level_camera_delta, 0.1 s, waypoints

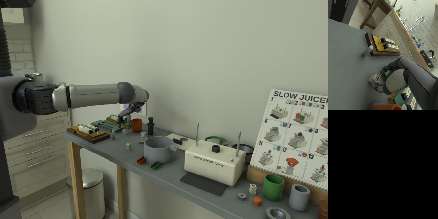R -208 448 1182, 0 100 0, -99 0 11, 16, tips 13 19 104, 13 60 105, 5 37 62, -8 34 55. Base. Camera 1331, 1 28 96, 100 -2 0

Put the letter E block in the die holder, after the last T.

R499510499500499500494t500506499i500494499m500500499r500500498 B500500500
